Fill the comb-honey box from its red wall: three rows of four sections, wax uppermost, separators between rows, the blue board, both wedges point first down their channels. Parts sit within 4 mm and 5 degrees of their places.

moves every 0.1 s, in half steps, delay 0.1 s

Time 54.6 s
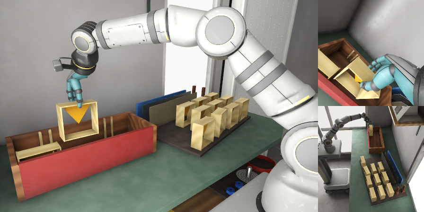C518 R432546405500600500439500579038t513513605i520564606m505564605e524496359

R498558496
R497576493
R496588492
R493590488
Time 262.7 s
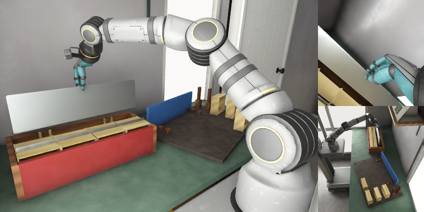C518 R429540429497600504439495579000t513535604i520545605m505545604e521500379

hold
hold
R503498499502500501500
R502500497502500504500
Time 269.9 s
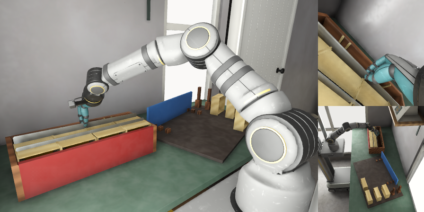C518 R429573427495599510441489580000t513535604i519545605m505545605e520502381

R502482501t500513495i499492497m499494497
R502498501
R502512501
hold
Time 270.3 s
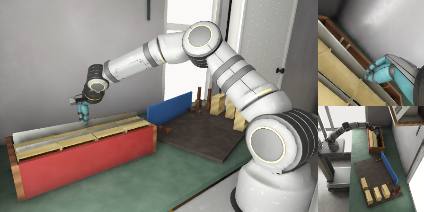C518 R429571427495599510440489579000t513534604i520544605m505545605e521502381

R503512499
hold
hold
R502498501
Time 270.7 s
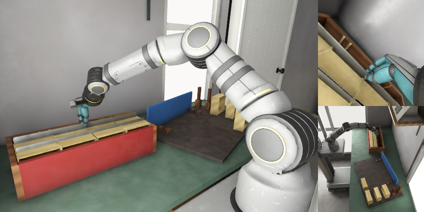C518 R429573427495599510440489579000t513534604i520544605m505544605e520502381

hold
hold
R503496499
hold
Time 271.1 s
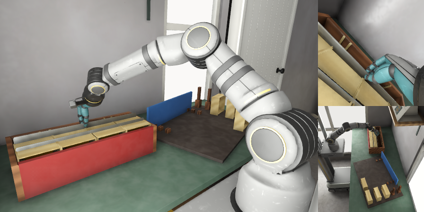C518 R429573427495599510440489579000t513534604i520544605m505545605e520502381

hold
R503498499
hold
hold
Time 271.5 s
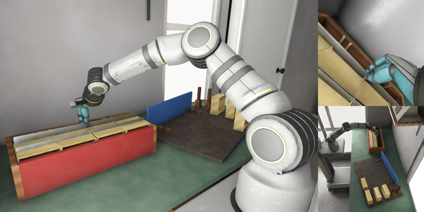C518 R429573427495599510440489579000t513534604i520544605m505545605e520502381

hold
Rt500511496i498495497m500496498
Rt500504499i499498499m500499499
R502498501t500499500i500501500m500501500
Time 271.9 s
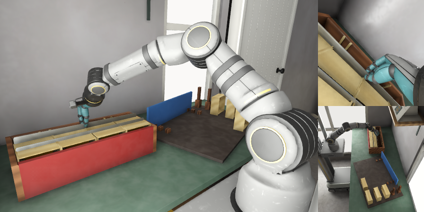C518 R429573427495599510440489579000t513534604i520544605m505545605e520502381

Rt500499500i500501500m500501500
Rt500498500i500502500m500502500
Rt500498500i500503500m500503500
Rt500495500i500506500m500506500
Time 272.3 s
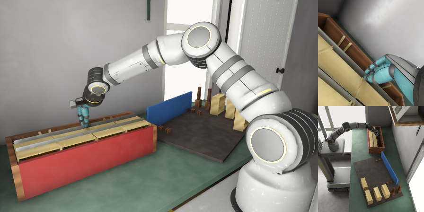C518 R429573427495599510440489579001t513532605i520546605m505546605e520502381

Rt500495500
hold
hold
hold
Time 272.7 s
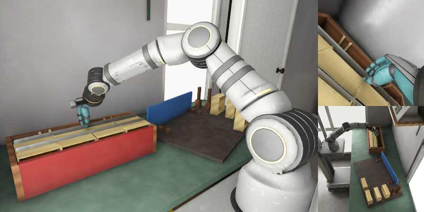C518 R429573427495599510440489579011t512528605i520551605m505552605e520502381

R504500498492500497500
R506500494484500492500
R506502494479500488500
R506502494478500485500
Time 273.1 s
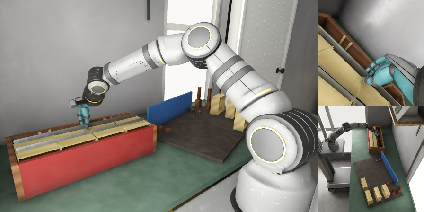C518 R430573426496600507440492579012t513527605i520552605m505552605e521503381

hold
R504500498
hold
R503498499
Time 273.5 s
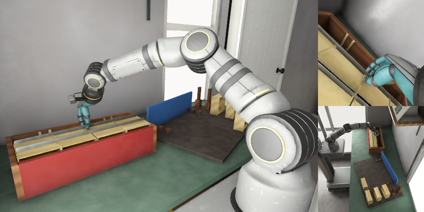C518 R431573425502600498439503579013t513527605i520552605m505552605e520505383

hold
hold
Rt500494500i500506500m500505500
Rt500492500i500508500m500508500
hold
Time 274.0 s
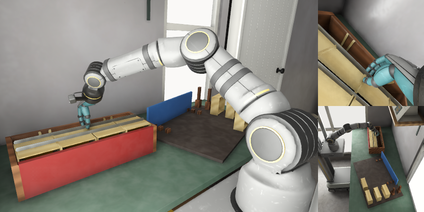C518 R431573425502600498439503579018t512524605i520554605m505555605e520505383

Rt500496500i500504500
hold
hold
hold
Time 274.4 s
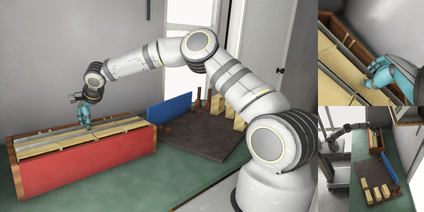C518 R431573425502600498439503579028t512519605i520560605m505560605e520505383

R498498503501498503500t500505500i500498500m500498500
R496498507502498504500t500507500i500492500m500492500
R492498512506498506500i500490500m500490500
R491498513509500508500t500505500i500495500m500495500
R491498513512500511500i500498500m500498500
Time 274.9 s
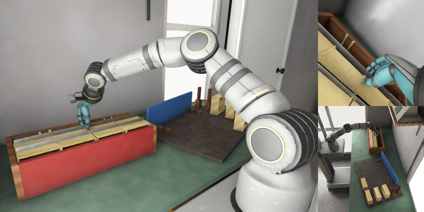C518 R430573426501600499439502579017t512525605i520554605m505554605e520506383

R493500514513500509500t501505498i499498499m500499499
R493500514513500509500t500502500i500498500m500498500
R494502513510500507500t500504499m500498500
R494504508t501508498i500497499m500497499
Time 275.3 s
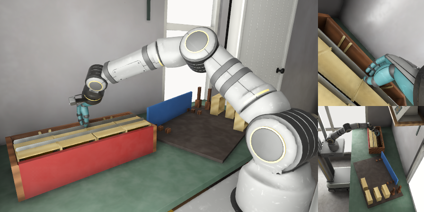C518 R428573428496600505439494579009t513529604i520550605m505551605e520505382

R497506505t501514495i499493498m500494497
hold
R502502501502500501500t499493502i500502501m500502501
R502502501t499490503i500503501m500503502
